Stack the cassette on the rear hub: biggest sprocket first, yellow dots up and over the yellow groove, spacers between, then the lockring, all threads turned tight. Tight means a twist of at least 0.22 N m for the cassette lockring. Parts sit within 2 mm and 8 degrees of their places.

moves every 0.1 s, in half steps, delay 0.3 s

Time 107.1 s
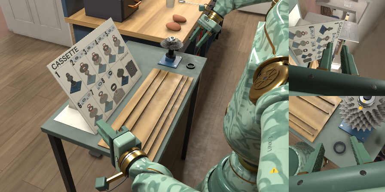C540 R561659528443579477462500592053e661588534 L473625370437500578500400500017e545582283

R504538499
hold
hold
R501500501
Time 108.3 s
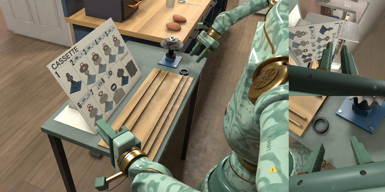C540 R561671528444581482469500595053e655589537 L473625370437500578500400500017e545582283

R489500494500552483500
R490500493500552483500
R490502493500552483500
R490502490497552483500
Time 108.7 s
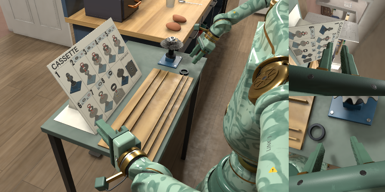C540 R559671526450587502505501600053e650590539 L473625370437500578500400500017e545582283

R491502489496552484500
R491502489493552484500
R491502489491550486500e432500509
R493502487491550486500
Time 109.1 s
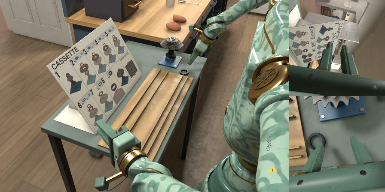C540 R557672524465592517543500590053e637592543 L473625370437500578500400500017e545582283

R493500487490552487500
R493502484487552487500
R491500486487550490500
R490500484487550490500
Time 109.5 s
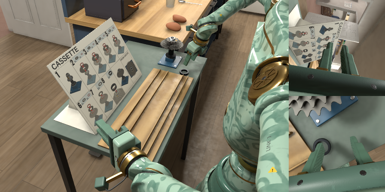C540 R555672521482596520574500567053e624593544 L473625370437500578500400500017e545582283

R491500483486550492500
R490500482486550494500
R489500483484550496500
R489502483484548499500
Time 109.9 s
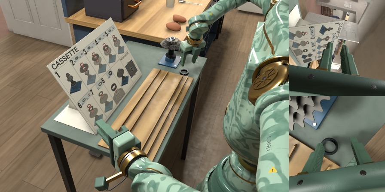C540 R553672517497599513596500529053e616594544 L473625370437500578500400500017e545582283

R490500484486544500500
R493500487489534500500
R494500492492524500500
hold
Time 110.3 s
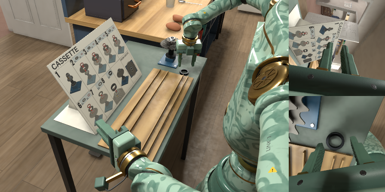C540 R551673514500600503600500498053e613596543 L473625370437500578500400500017e545582283

R499498499
R500498500500500500500
hold
hold
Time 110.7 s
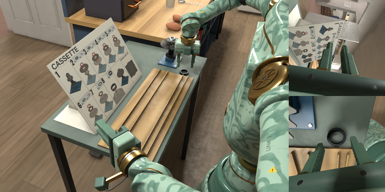C540 R550673513501600499599499487053e613597543 L473625370437500578500400500017e545582283

hold
R500518500501500501500e494498500
R500534500e493508499
R501534499
R501526499
R503520500
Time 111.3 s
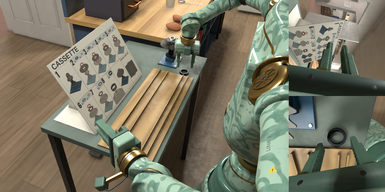C540 R550675513500600500599500487053e612598543 L473625370437500578500400500017e545582283

R500516500
R500508500
hold
R503500500500500500485
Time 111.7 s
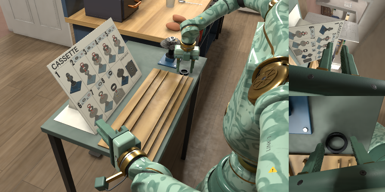C540 R550681513500600500599500487053e611600543 L473625370437500578500400500017e545582283

hold
R500498500
hold
hold
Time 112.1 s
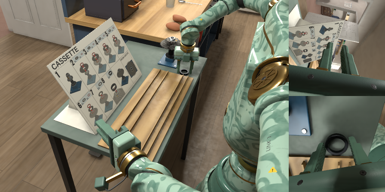C540 R550682513500600500599500487043e611600542 L473625370437500578500400500017e545582283

hold
R500472500500496500500
R499442501500492500500
R497416503500488500500
R497400503500486500500
R497390503500484500500
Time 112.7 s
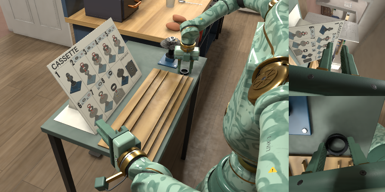C540 R550678513500600500599500489043e612598543 L473625370437500578500400500017e545582283

R497394506499482499500
R496414507499470499500e504460501
R494440509500458500500
R493464510501450499500
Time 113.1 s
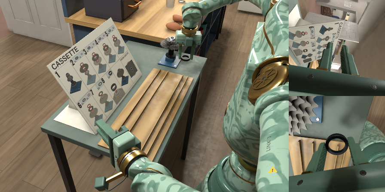C540 R549656514499600500600501500043e615589544 L473625370437500578500400500017e545582283

R493482513500446500500
R493490513500446500500
R493494513500446500500
R493496513500444500500
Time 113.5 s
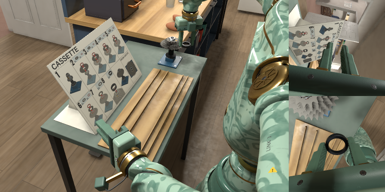C540 R548644516500600500595500532043e615584544 L473625370437500578500400500017e545582283

R493496513500444500500
R494498511500446500500
R494500511500446503500
R492500511500444503500
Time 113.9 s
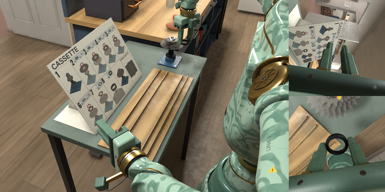C540 R546643519500600500569500572043e614583544 L473625370437500578500400500017e545582283

R493498513500444500500
R494500511500446500500e496488499
R494500511500446500500
R494498511500446500500
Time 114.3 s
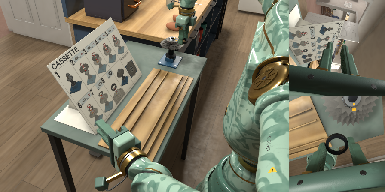C540 R545643521500600500539500592043e614582544 L473625370437500578500400500017e545582283

R494500511500446500500
R493500513500444500500
R493500513500444500500
R494500511499444501500
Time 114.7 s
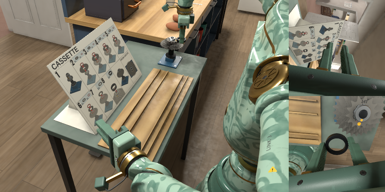C540 R543643524500600500493500600043e613580544 L473625370437500578500400500017e545582283

R494498511499446501500
R494498511500446500500
R493500513500446500500
R493500513500444500500
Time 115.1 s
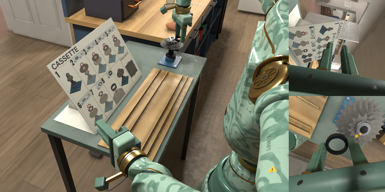C540 R542643526500600500457500590043e612580543 L473625370437500578500400500017e545582283

R494500511501444501500
R494500511501446501500
R494500511500446500500
R494498511500444500500
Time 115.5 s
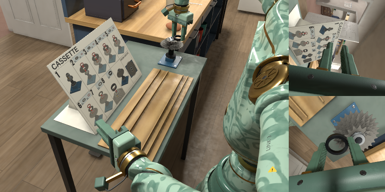C540 R540643529500600500424500565043e611579543 L473625370437500578500400500017e545582283

R493498513500444500500e493490499
R493500513500446500500e493488499
R492500511500446500500
R494498511500446500500
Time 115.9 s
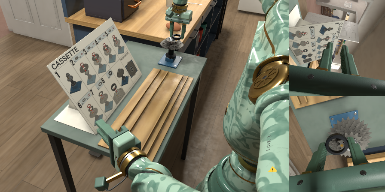C540 R539643532500600500404500528043e610578543 L473625370437500578500400500017e545582283

R494498511500444500500
R494500511500444500500
R494500511500446500500
R494502511500450500500
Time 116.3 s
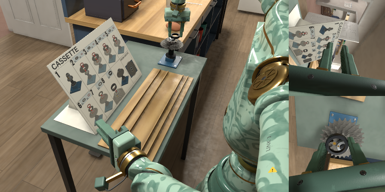C540 R537643535500600500402500481043e609576543 L473625370437500578500400500017e545582283

R496504510500456500500
R497508506500470500500
R499512501500484500500
R500508500
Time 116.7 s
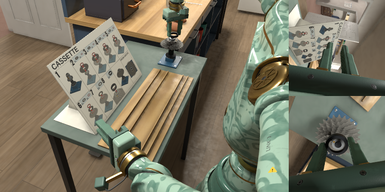C540 R536644537500600500414500449043e607576542 L473625370437500578500400500017e545582283

hold
hold
R499500504
R499504507
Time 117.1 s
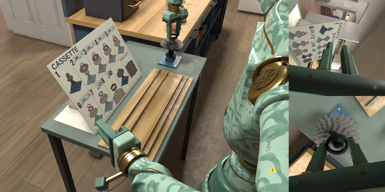C540 R536646537500600500420500440043e607576542 L473625370437500578500400500017e545582283

R497506506
R499508504
R501508501
R500508500
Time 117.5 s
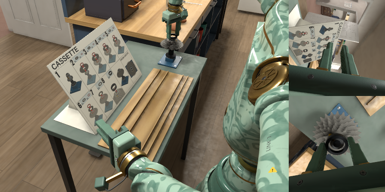C540 R535647538500600500420500440043e606577542 L473625370437500578500400500017e545582283

R500506500
hold
hold
R501498499
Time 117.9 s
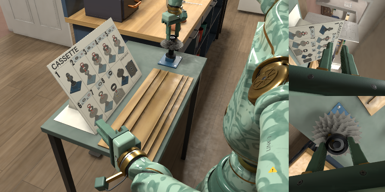C540 R535649539500600500420500440043e606578542 L473625370437500578500400500017e545582283

R501498499500502500506
R501498499500522500500
R501498499500548500500
R501498499500576500500
R501498499500596500500
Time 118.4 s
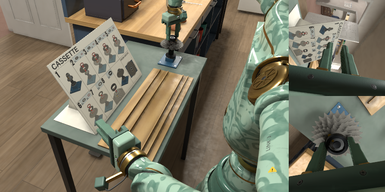C540 R535649539500600500416500446043e606578542 L473625370437500578500400500017e545582283

R501498499500604500500
R501498499500606500500
R500498500500606500500e500500500
R500498500501606499500
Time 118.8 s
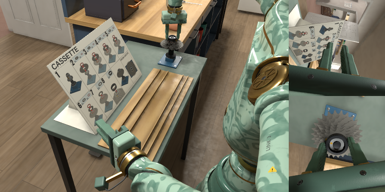C540 R535649539500600500400500510043e606580543 L473625370437500578500400500017e545582283

R500498500501606499500
R500498500500606500500
R500498500501606501500
R500498500501606501500
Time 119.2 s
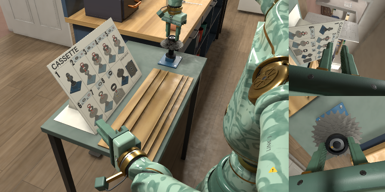C540 R535649539500600500438500578043e606580543 L473625370437500578500400500017e545582283

R500498500500606500500
R500498500501606499500
R500498500501606499500
R500498500503608500500
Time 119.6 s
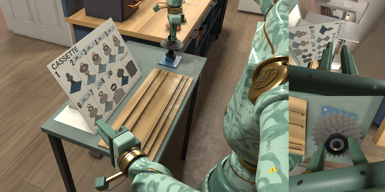C540 R535649539500600500513500599043e607583543 L473625370437500578500400500017e545582283

R501498501503608500500
R501498501503606500500e500500500
R501498501501606499500
R501498501500606500500
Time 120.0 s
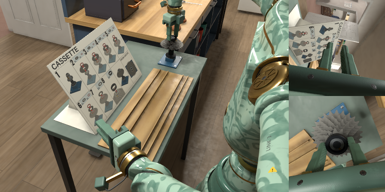C540 R535649539500600500581500559043e607585543 L473625370437500578500400500017e545582283

R501498501500606500500
R501498501501606499500
R501498501501606499500
R501498501501606499500
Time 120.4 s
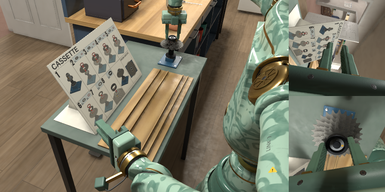C540 R535649539500600499598500482043e608587543 L473625370437500578500400500017e545582283

R503498500500606500500
R503498500500606500500
R501498499501608499500
R501498499501600499500
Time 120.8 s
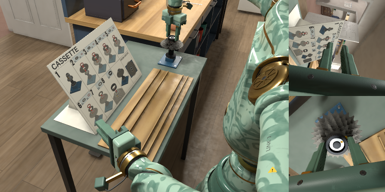C540 R535649539500600500556500417043e608589543 L473625370437500578500400500017e545582283

R501498499500560500500
R503498500500522500500
hold
hold
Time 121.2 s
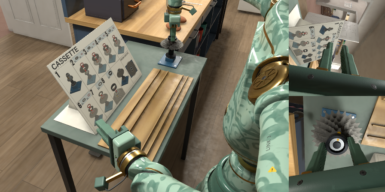C540 R535649539500600500493500400043e608591543 L473625370437500578500400500017e545582283

R501498499500476500510e497490500
R501498499500450500509
R500498500500424500500
R501500501500402500500
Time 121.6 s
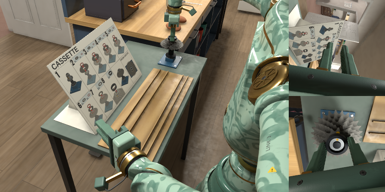C540 R535649539500600500503500400053e608591543 L473625370437500578500400500017e545582283

R500500500500394500500
R501498499500394500500
R500498500500394500500
R500500500500394500500
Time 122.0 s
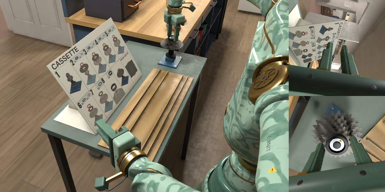C540 R535649539500600500560500420052e608589543 L473625370437500578500400500017e545582283

R500500500497394500500
R501498499499394499500e500484500
R501498499500394500500
R500498500499394501500
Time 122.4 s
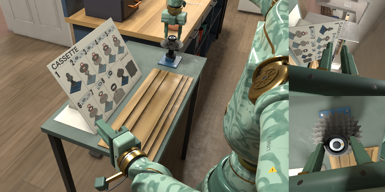C540 R535649539500600499600500498052e607587543 L473625370437500578500400500017e545582283

R500500500499394501500
R500500500500394500500
R500500500500394500500
R500498500500394500500
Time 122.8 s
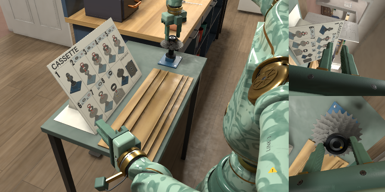C540 R535649539500600500577500564052e607585543 L473625370437500578500400500017e545582283

R503498500499394501500
R501498499499394501500e503486500
R500500500500394500500
R500498500500394500500
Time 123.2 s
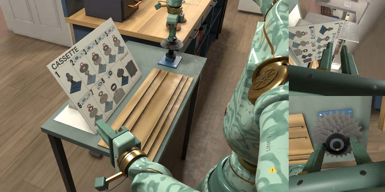C540 R535649539500600500508500600052e607583543 L473625370437500578500400500017e545582283

R500498500500394500500
R501500501500394500500
R503500500499394499500
R500500500499394499500
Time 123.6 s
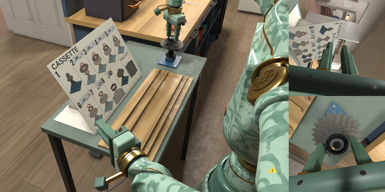C540 R535649539500600501433499574052e607581543 L473625370437500578500400500017e545582282

R500500500499394501500
R500498500499394501500
R501498499500394500500e499488499
R501500499500402500500
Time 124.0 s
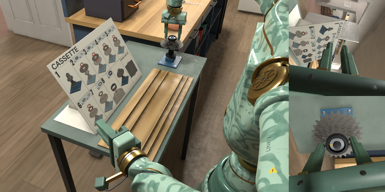C540 R535649539499600500400499493052e606579543 L473625370437500578500400500017e545582282

R500498500500438500500
hold
hold
R500500500500500500500
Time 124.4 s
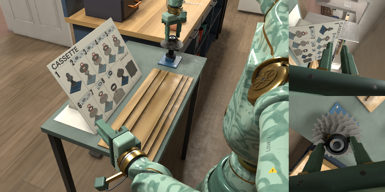C540 R535649539500600500419500441052e606578542 L473625370437500578500400500017e545582282

hold
hold
R501498499500524500487
R501498499500550500500
R500500500500576500500
